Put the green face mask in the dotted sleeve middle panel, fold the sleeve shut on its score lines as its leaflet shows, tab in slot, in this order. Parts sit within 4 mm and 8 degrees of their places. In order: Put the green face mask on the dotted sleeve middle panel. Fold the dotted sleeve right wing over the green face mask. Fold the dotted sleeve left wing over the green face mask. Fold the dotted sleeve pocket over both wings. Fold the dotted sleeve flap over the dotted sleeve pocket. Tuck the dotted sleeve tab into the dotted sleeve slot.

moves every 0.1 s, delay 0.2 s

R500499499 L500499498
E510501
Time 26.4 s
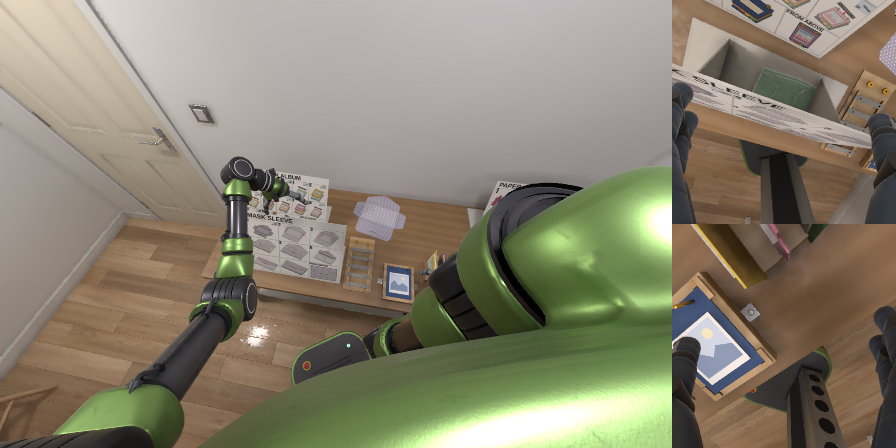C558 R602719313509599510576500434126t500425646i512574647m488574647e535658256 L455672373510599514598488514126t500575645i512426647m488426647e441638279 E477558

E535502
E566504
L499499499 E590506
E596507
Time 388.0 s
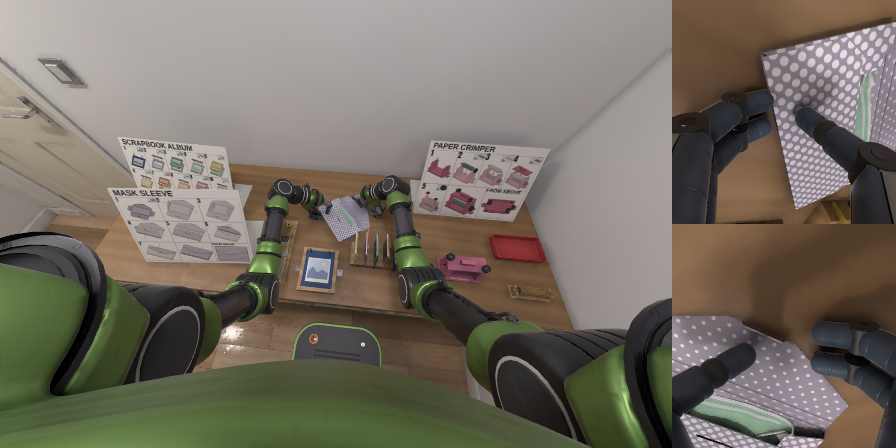C560 R530706386496600508585508448037t500472630i512527631m488526630e550645286 L482702379531595508592468524016t500517646i512484647m488484647e444651284 E506560

R500500499
hold
R500500499500499500500 Lt500494498
R499499496500496500500
R498499493501493500500
R498499491501490500500
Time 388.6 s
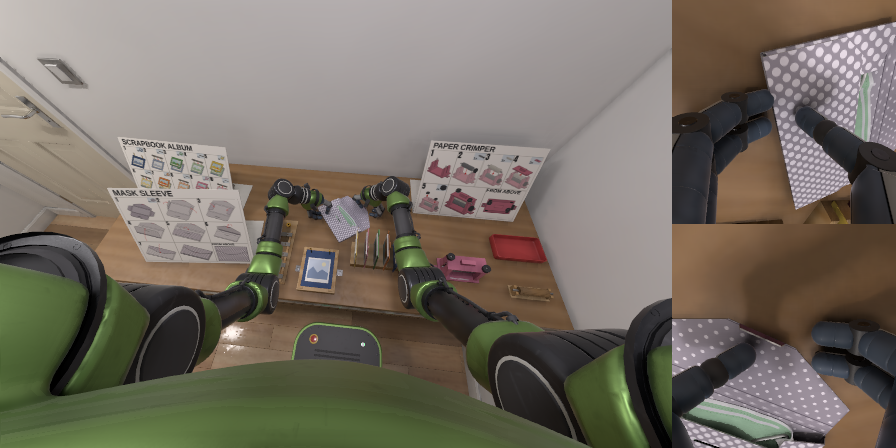C560 R530707386496600509585508449037t500472630i512527631m488526630e550645286 L482702379531595508592468524016t500517646i512484647m488484647e444651284 E506560

R498499490501489500500
R498499491500489500500 Lt500493498
R498500491500488500500
R497500491501488500500
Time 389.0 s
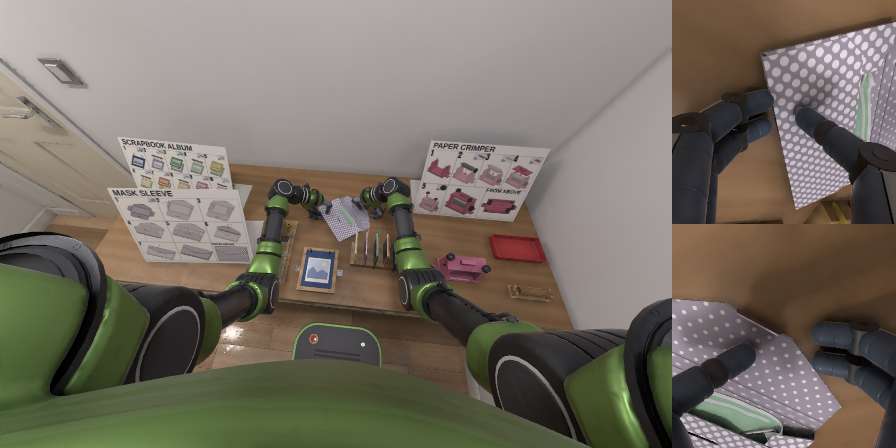C560 R529707384495599509590508457037t500472630i512527631m488526630e550645285 L482702379531595508592468524016t500517645i512484647m488484647e444651284 E506560

R497501491501487500500
R495501493
R495501496m500501501
R495501498
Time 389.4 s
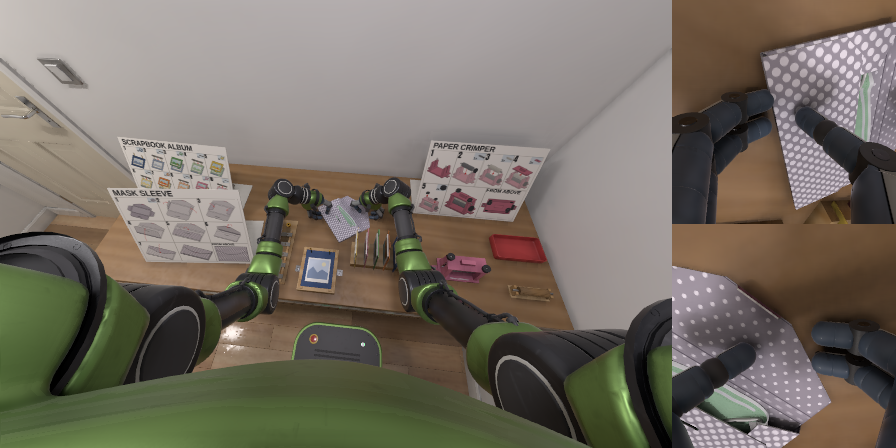C560 R528707381494599509595508469037t500472630i512527631m488526630e551646284 L482702379531595508592468524016t500517645i512484647m488484647e444651284 E506560

R496500499500499500500
R497499499
R497498499m500501501
R498498500497500502500m500500501
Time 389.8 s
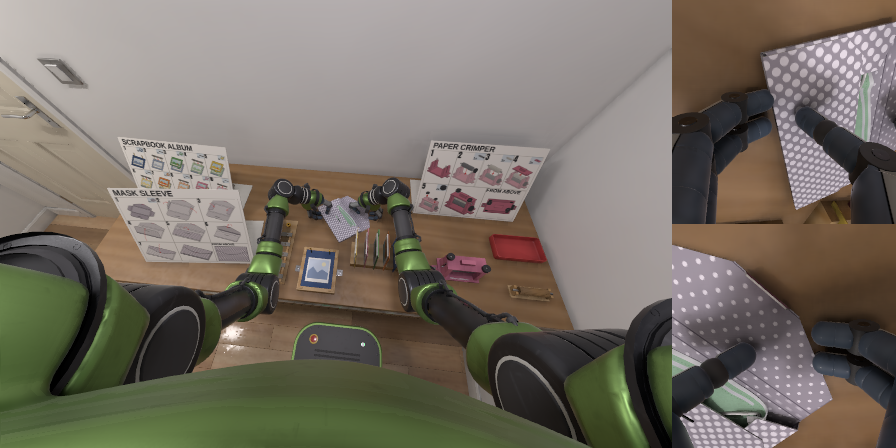C560 R527707380494599509596508474037t500472630i512527631m488527630e550646285 L482702379531595508592468524016t500517645i512484647m488484647e444651284 E506560

R499497500495501503500
R500496500491501506500
R500495500489501507500m500497500
R500495500487500508500
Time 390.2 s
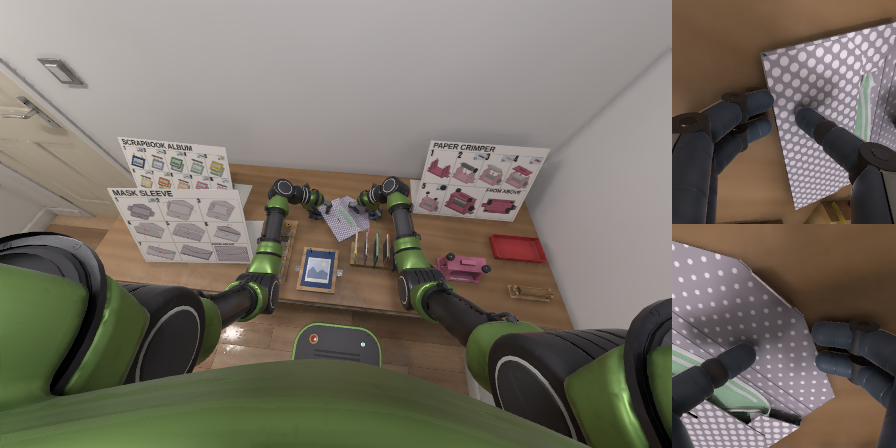C560 R526707380493600506596509474039t500472630i512527631m488529631e550645286 L482702379531595508592468524016t500517645i512484647m488484647e444651284 E506560

R500496500486498509500m500496499
R499497500486496508500
R499498500487494506500m500495498
R498498500491495504500
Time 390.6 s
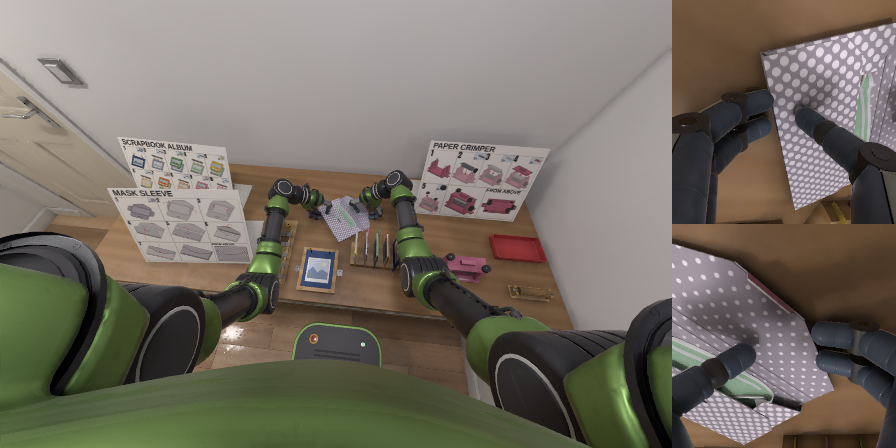C560 R526705380484599493595513472039t500472630i512527631m488529632e552640293 L482702379531595508592468524016t500517645i512484647m488484647e444651284 E506560

hold
Rm500494498
Rm500494497
R499499499m500493497 Li500510496
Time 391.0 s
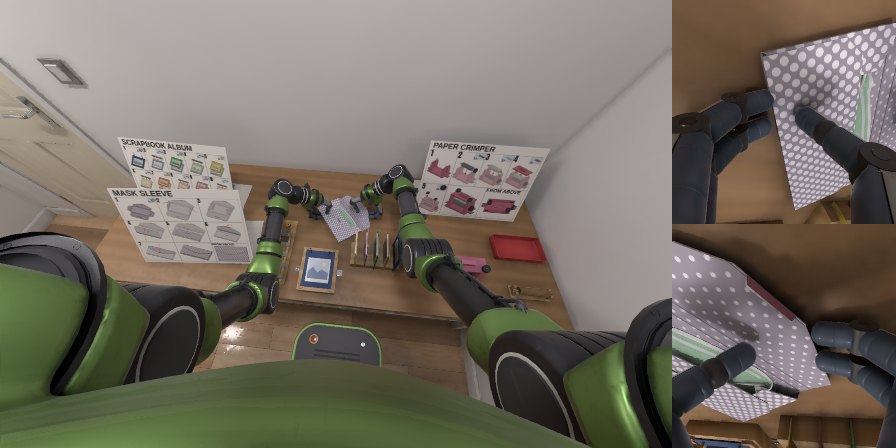C560 R526705380479596481596516476039t500472630i512527631m488529632e553633302 L482702379531595508592468524016t500517645i512484647m488484647e444651284 E506560

Rm500493497
hold
Rm500493497 Lt500494499
R498499499499498499500
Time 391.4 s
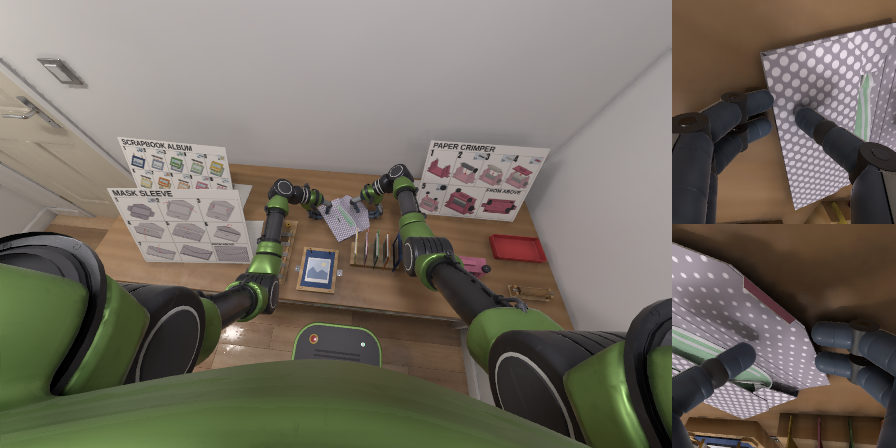C560 R526705380479596480596516476038t500472630i512527631m488528631e553633302 L482702379531595508592468524016t500517645i512484646m488484647e444651284 E506560

R497500498498493499500 L501504498
R497500496497488498500m500493498
R496501495498484498500
R497501495500481498500
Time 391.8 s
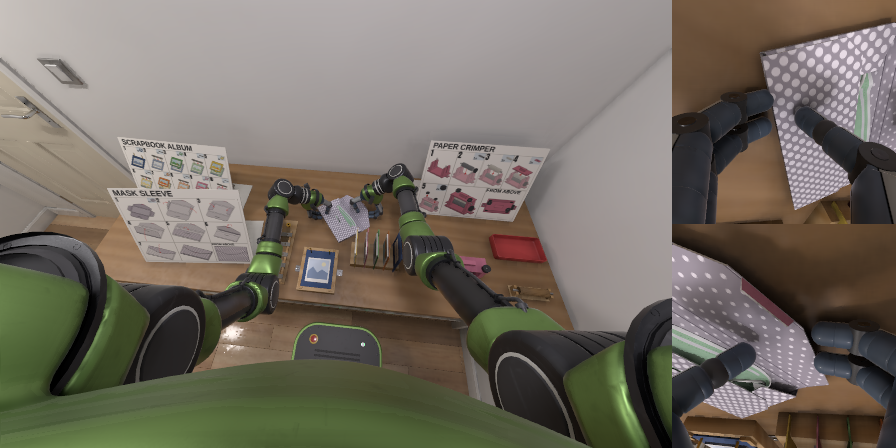C560 R525705380480596479596515478038t500472630i512527631m488528630e552632304 L482702379531595508592468524016t500517646i512484646m488484647e444651284 E506560

R498500494503479498500
R500499494507480499500
R501498494511483500500m500494499 Li500511497
R501498495512488500500
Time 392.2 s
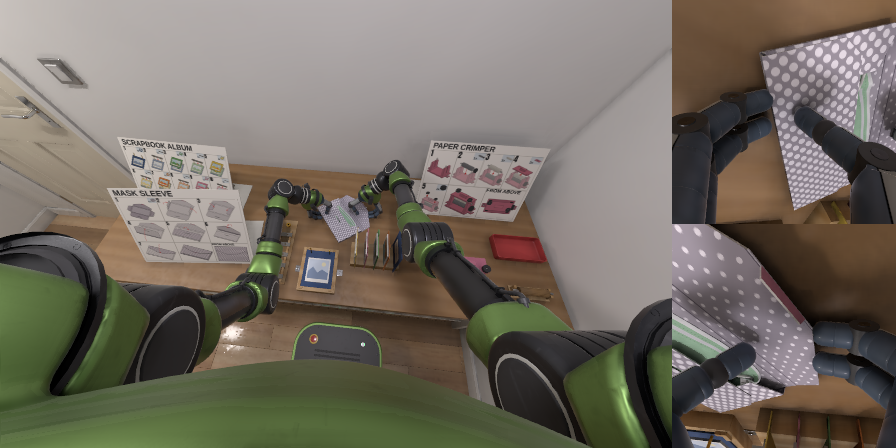C560 R525705378486596475599513497037t500472630i512527631m488526630e551626309 L482702379531595508592468524016t500516645i512483646m488484647e444651284 E506560

Ri500500499m500497500 Lt500495499
hold
Rm500499500 Li500511496
Rm500500501
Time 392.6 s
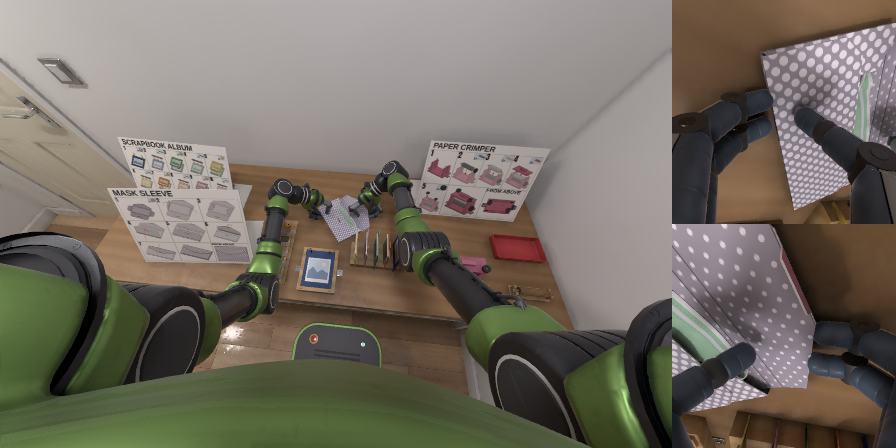C560 R526705377490598484598512513036t500472630i512527631m488523629e551631304 L482702379531595508592468524016t500517646i512484647m488484647e444651284 E506560

Rm500501501
Li500511496
R499498499502500501500m500501500
R499495498504501501500i500498499m500502500 Lt500495498
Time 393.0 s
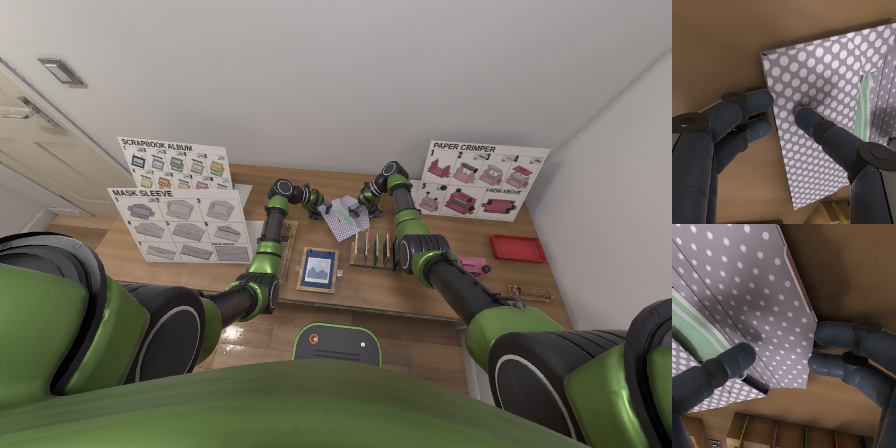C560 R526705377490598485598512514036t500472630i512528631m488524630e551632304 L482702379531595508592468524016t500517646i512484647m488484647e444651284 E506560

R499493498506501502500
R498492497507502502500m500502500
R498491498507502503500 Lt500495499i500511496
R497491497507501503500i500497500
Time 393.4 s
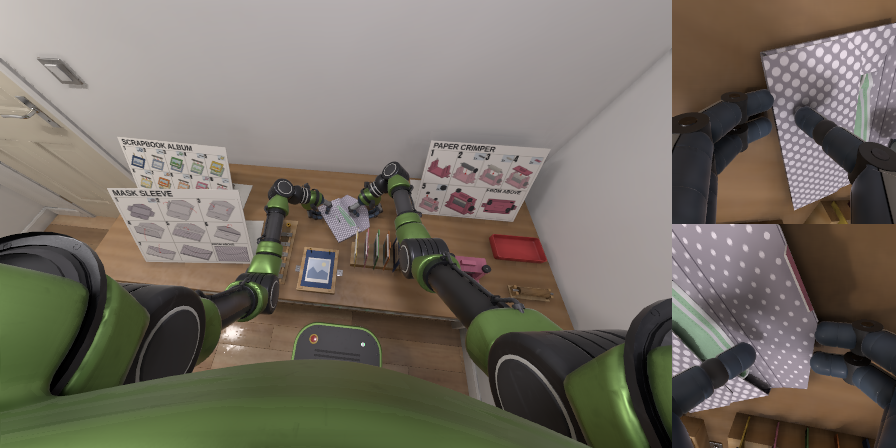C560 R525704377489599488598513514037t500472630i512528630m488525630e551634301 L482702379531595508592468524016t500517645i512484647m488484647e444651284 E506560

R497491497506501503500 Lt500495499
R497491497506501503500
R498493497
R499496498502500501500
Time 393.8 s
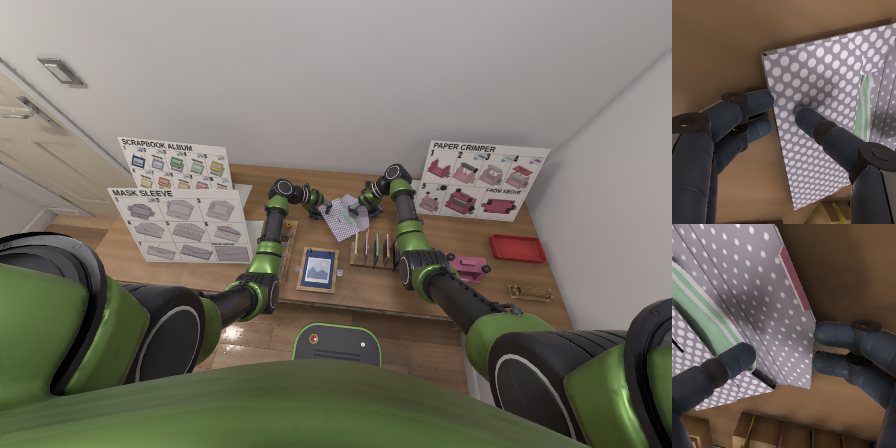C560 R525701377486599496598515514038t500472630i512527631m488527630e551639295 L482702379531595508592468524016t500517645i512484647m488484647e444651284 E506560

hold
hold
R499500499507502501500
R499500499513504502500
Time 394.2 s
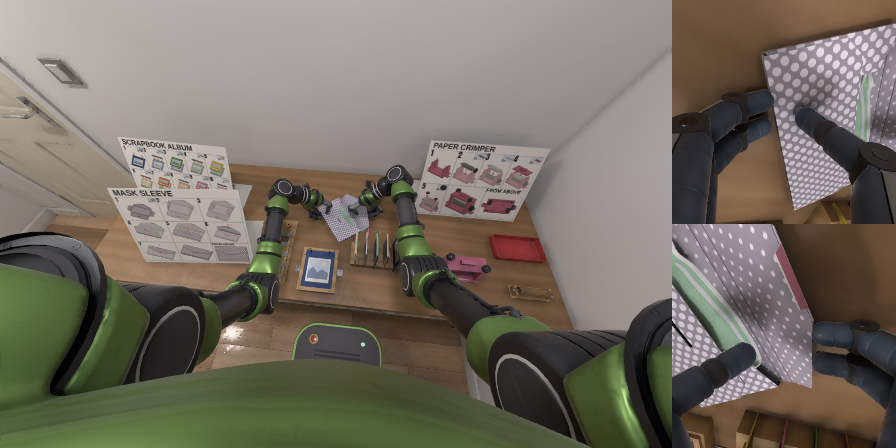C560 R524700376484599500598516514037t500472630i512527631m488527630e551641292 L482702379531595508592468524016t500517645i512484647m488484647e444651284 E506560

R498499499513508502500
R498496500509512501500
R497495501503516501500
R497494501498518501500i500499499m500500501
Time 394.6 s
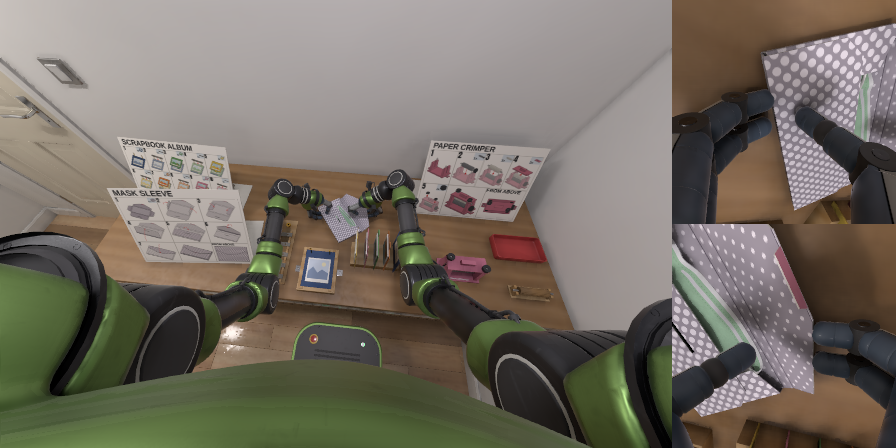C560 R524700376483598510598516511037t500472630i512527631m488527630e551645286 L482702379531595508592468524016t500517645i512484647m488484647e444651284 E506560

R496493501495519501500
R495492500493518502500
R493491499492517503500m500498500
R493492498492515504500i500501501m500496499
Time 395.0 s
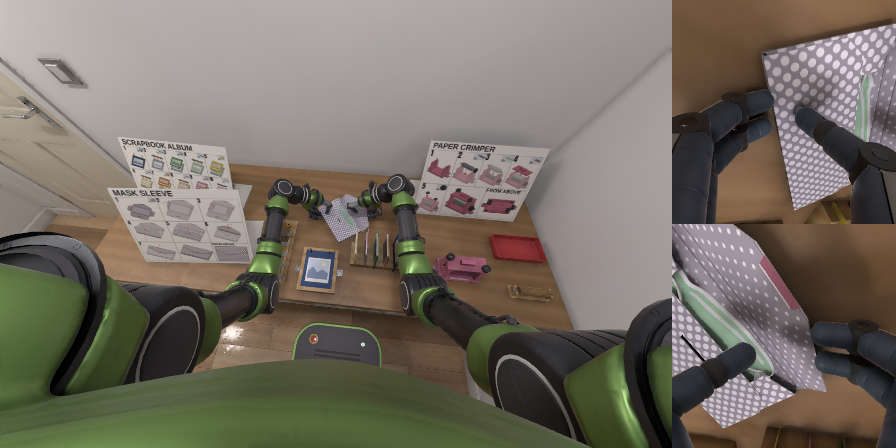C560 R523698377484598513598517493038t500472630i512526630m488529631e551647282 L482702379531595508592468524016t500517645i512484647m488484647e444651284 E506560

R494494498494510504500
Rm500495499
Rm500495499 Li500510496
Rm500495499 Lt500495499
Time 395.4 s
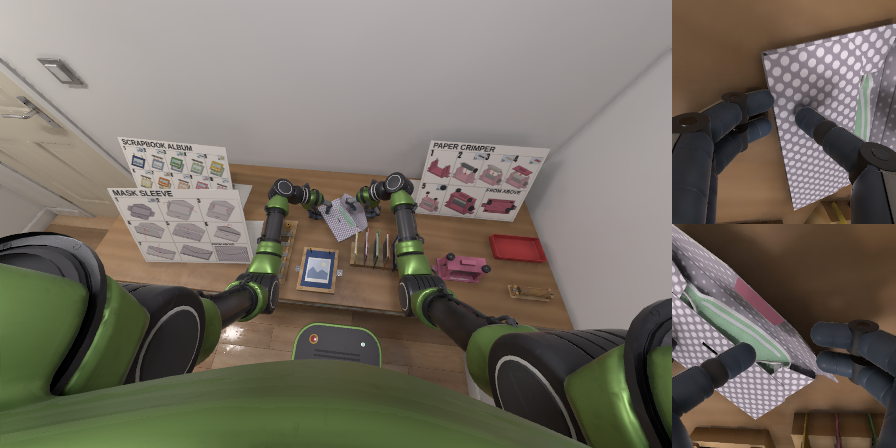C560 R521695377483598508595519475038t500472630i512526631m488530631e550647282 L482702379531595508592468524016t500517645i512484647m488484647e444651284 E506560

Rm500495499
Rm500495499
hold
hold
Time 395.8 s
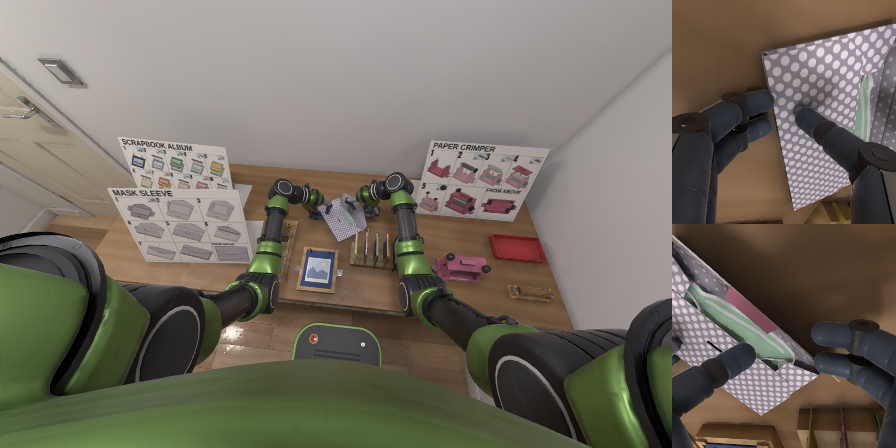C560 R521695377482598507595519474038t500472630i512526631m488528631e550647282 L482702379531595508592468524016t500517645i512484646m488484647e444651284 E506560

hold
hold
hold
R496498498499501500500
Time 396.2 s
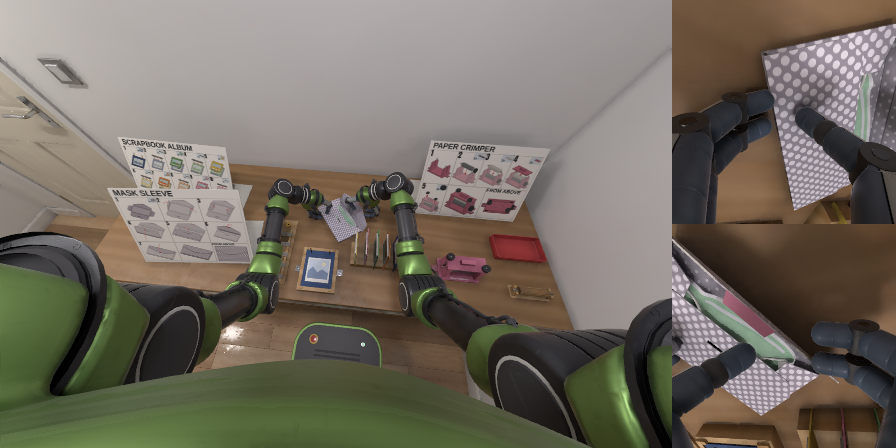C560 R521695377482598507594519474037t500472630i512526631m488526630e550647282 L482702379531595508592468524016t500517645i512484646m488484647e444651284 E506560

R492496495499502501500
R488494493499503502500m500498500 Li500509497
R487494492500503502500
R486496492500503502500m500499500
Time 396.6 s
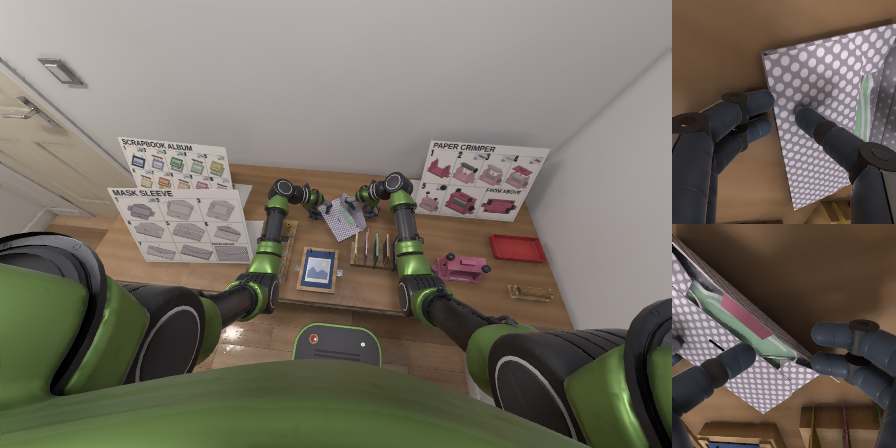C560 R520695376482598506594519473037t500472630i512526631m488526630e550647281 L482702379531595508592468524016t500517645i512484646m488484647e444651284 E506560

R487497492500503501500
R491498494
Rm500500499
hold
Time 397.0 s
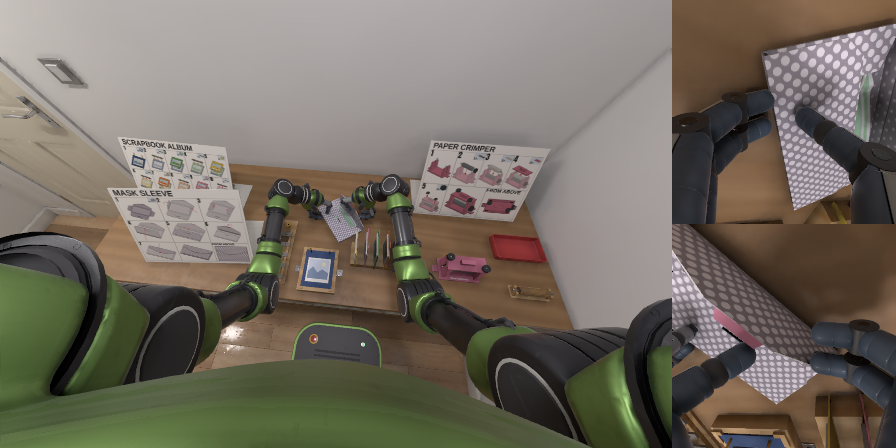C560 R515693374480598507593521469036t500472630i512526631m488525630e549648279 L482702379531595508592468524016t500517645i512484646m488484647e444651284 E506560

Rm500501500
hold
hold
R494500497500493501500
R488501495500486501500
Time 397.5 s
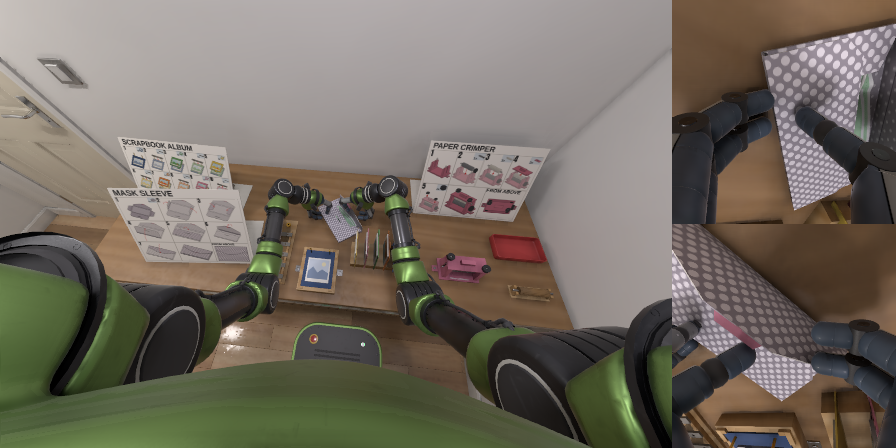C560 R514693373480598507592521468037t500472630i512526631m488526630e549649278 L482702379531595508592468524016t500517645i512484646m488484647e444651284 E506560

R484503493500482501500
R484505493500483501500 Li500508497
R486506494500488499500m500500501
R487508495500493497500 Lt500494499
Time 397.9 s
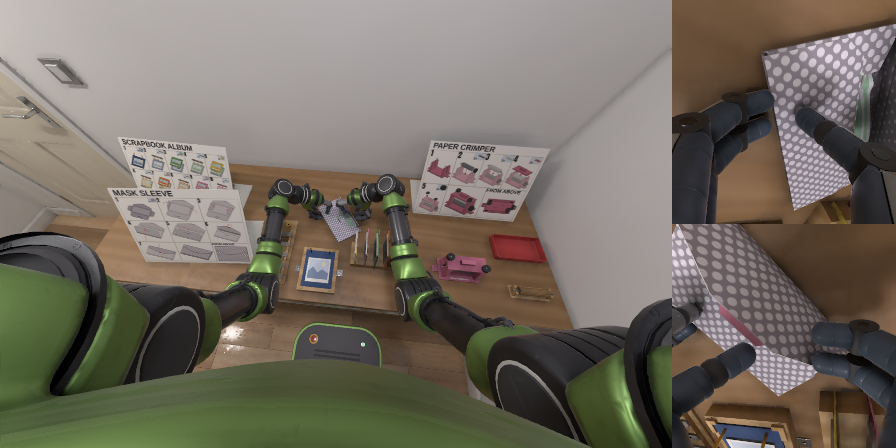C560 R510694372478598504596522482037t500472630i512526631m488527630e548648280 L482702379531595508592468524016t500517645i512484646m488484647e444651284 E506560

R487510496500497494500
R488511497499499492500 Li500508498
R490512499499501490500m500499500
R492512499499501489500
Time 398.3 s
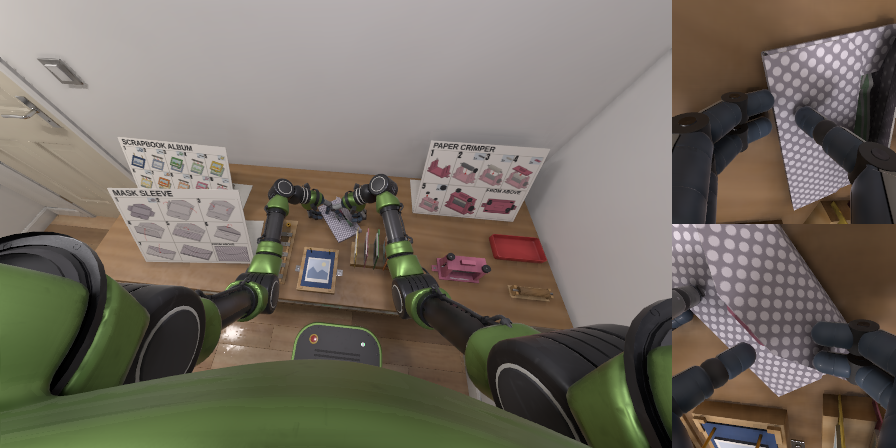C560 R506696370482598502598518490038t500472630i512526631m488528631e546647282 L482702379531595508592468524016t500517646i512484646m488484647e444651284 E506560

R494510500499501490500
R496507500499501491500m500499499
R498506499499501492500 Li500508497
R499505499500501493500
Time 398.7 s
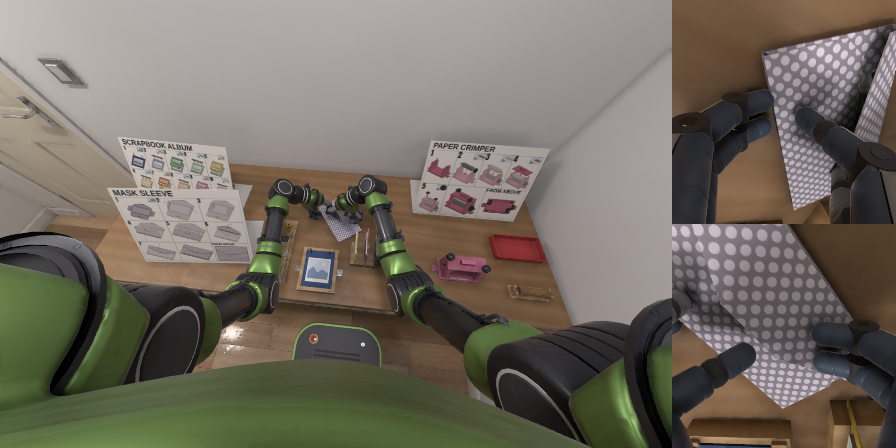C560 R504700370493600501599507489038t500472630i512526631m488527631e543646283 L482702379531595508592468524016t500517646i512484647m488484647e444651284 E506560

R499504499500501493500m500499500
R499504499500500494500
R499503499500500495500
hold
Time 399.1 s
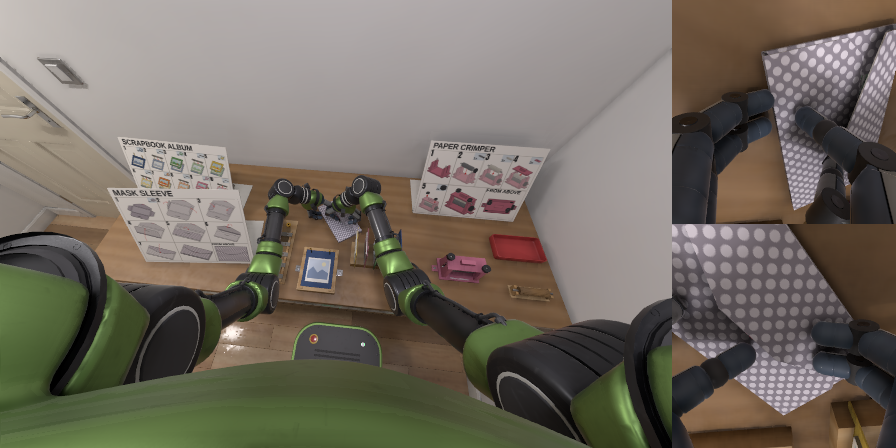C560 R504702370502600500599498488037t500472630i512526631m488527630e541645284 L482702379531595508592468524016t500517646i512484647m488484647e444651284 E506560

hold
Rm500499501
Lt500495498
hold
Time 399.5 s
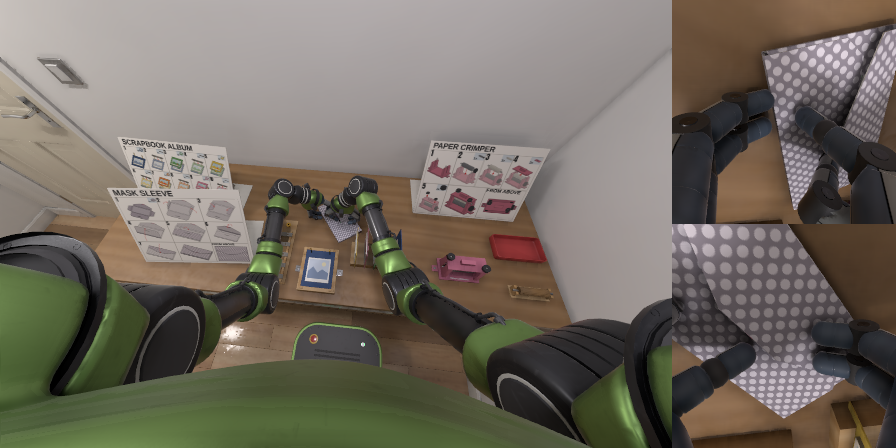C560 R504702370505600500599495488037t500472630i512526631m488527630e540645284 L482702379531595508592468524016t500517646i512484647m488484647e444651284 E506560

hold
Li500507497
R501501500499500499500
R501502500499500497500
R502502500499500496500
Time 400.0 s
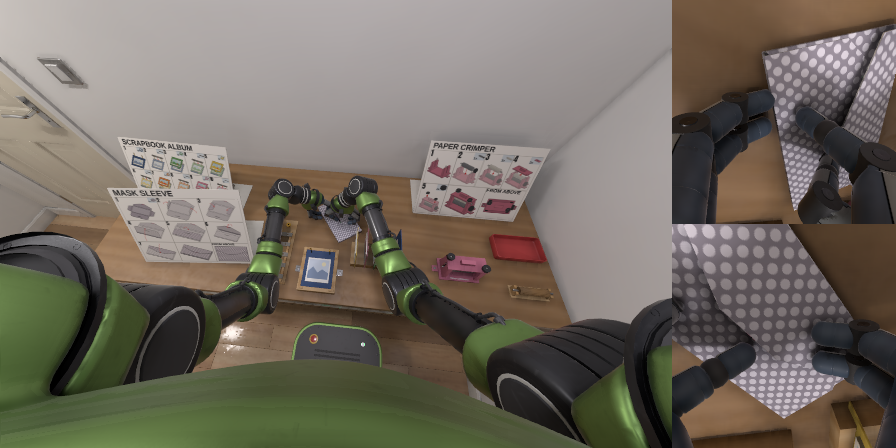C560 R504702370505600500599495488037t500472630i512526631m488527631e540645284 L482702379531595508592468524016t500517645i512484646m488484647e444651284 E506560

R502502500m500501500 Lt500494499
R503502501
R502502501500500501500
R502502501501500502500 Li500507498
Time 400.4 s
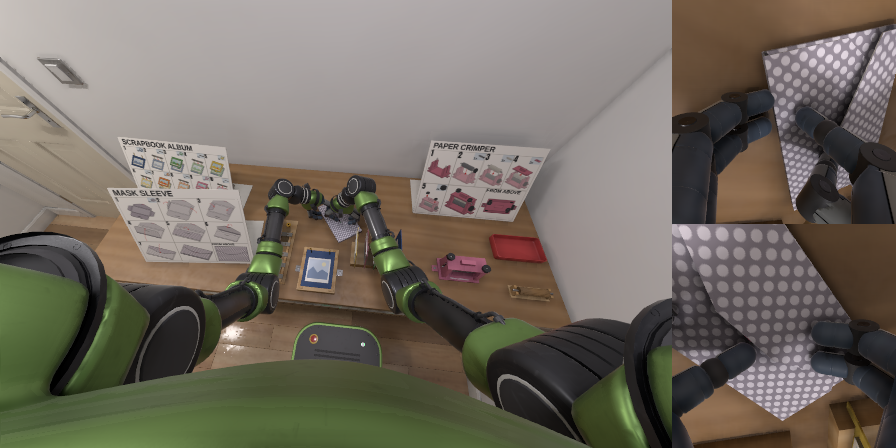C560 R504703370509600499599491488037t500472630i512526631m488526631e540644285 L482702379531595508592468524016t500517645i512484646m488484647e444651284 E506560

R502501500501500504500
R502501500501500505500m500502501
R501502499501500506500 Li500507498
R501502499
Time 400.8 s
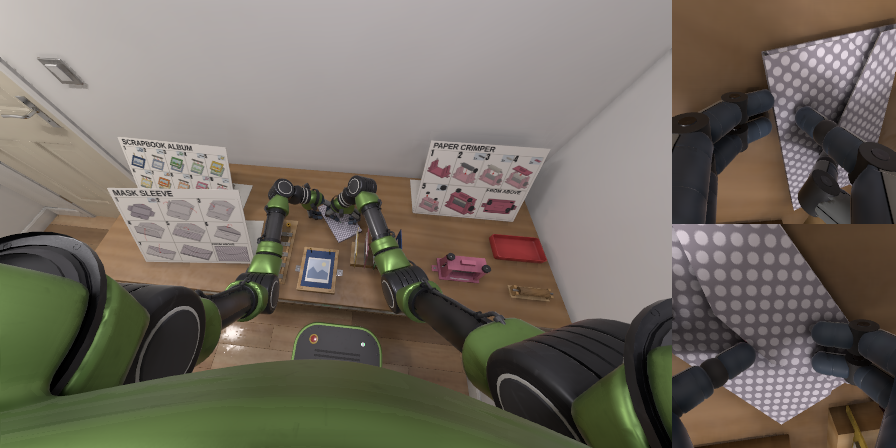C560 R505704370507600499599493488037t500472630i512526631m488526630e540644285 L482702379531595508592468524016t500517646i512484646m488484647e444651284 E506560

hold
hold
R500502499500500501500
Ri500501500 Lt500494498
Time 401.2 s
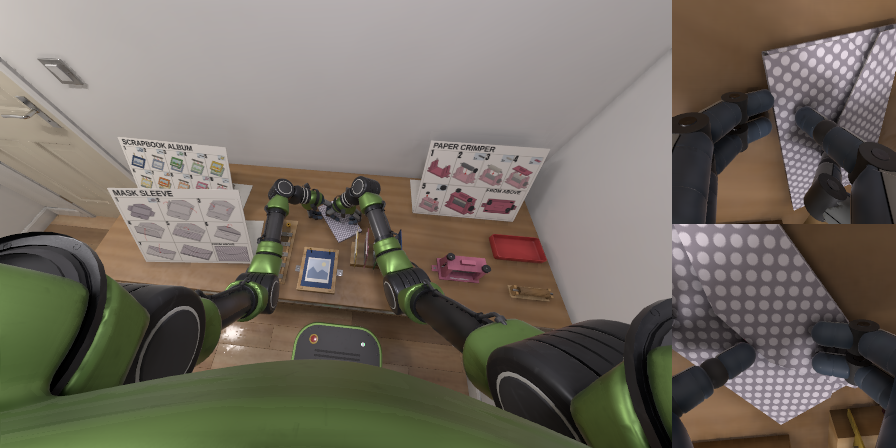C560 R505704371502600500599498488037t500472630i512526631m488526630e541645285 L482702379531595508592468524016t500517646i512484646m488484647e444651285 E506560

Rm500502502 Li500506498
R501501499500500500500
R501501499500500497500m500502502
R501500500499500494500
R501500500499500493500m500503502
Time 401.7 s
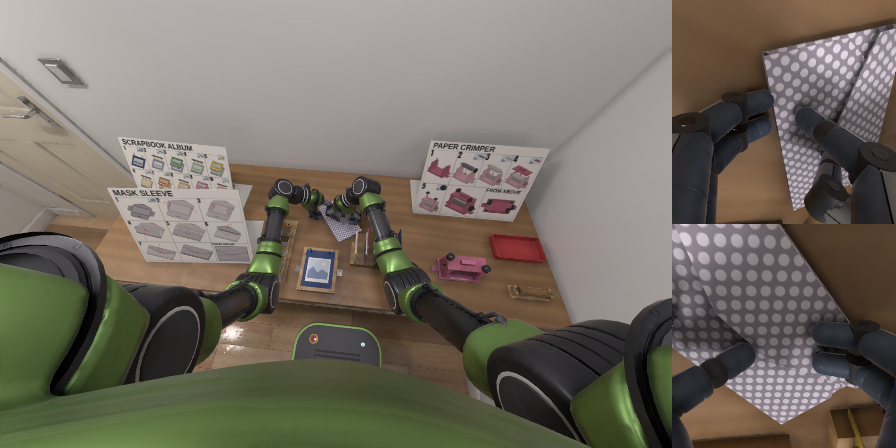C560 R505704371502600500599498488037t500472630i512527631m488526630e541645285 L482702379531595508592468524016t500517645i512484647m488484647e444651285 E506560

R502500500499500494500m500503502
R502500500500500497500
R502501500501500500500
R501502500501500503500
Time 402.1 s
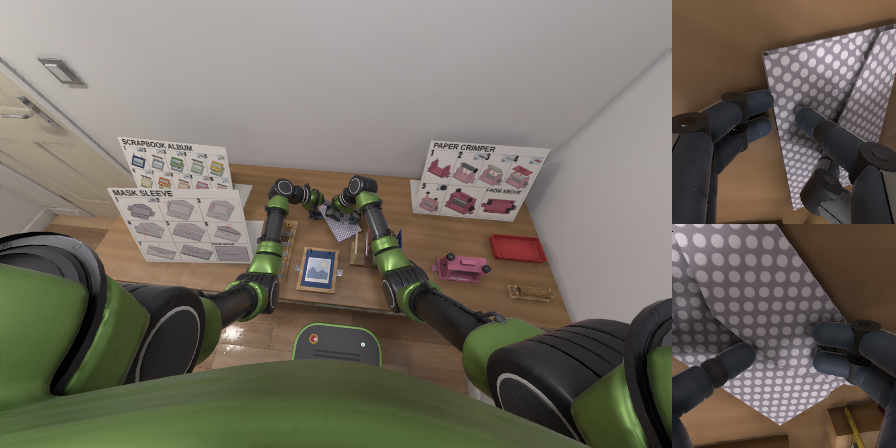C560 R505704371508600499599492488038t500472629i512527631m488527631e540644286 L482702379531595508592468524016t500517645i512484646m488484647e444651284 E506560

R501502500501500505500
R501502500501500506500t500501500
R501503500501500507500m500499500 Lt500495499
hold
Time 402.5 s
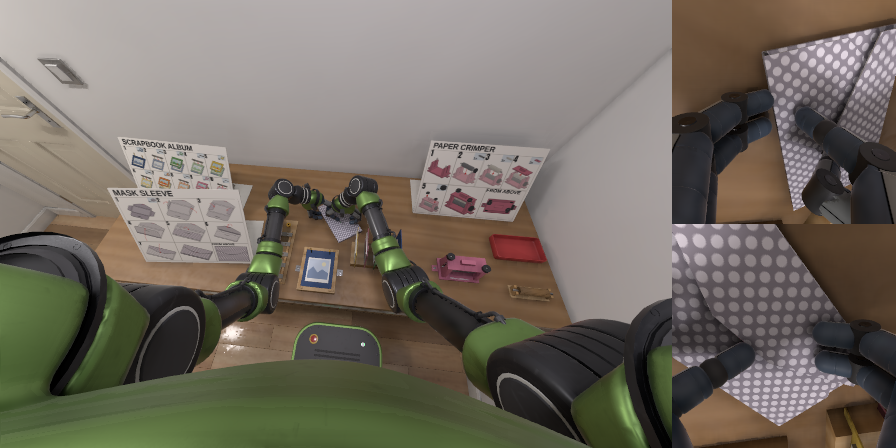C560 R505704371507600499599493488039t500472629i512527631m488529631e540644285 L482702379531595508592468524016t500517645i512484646m488484647e444651285 E506560

hold
R500502499
Rm500498501
hold
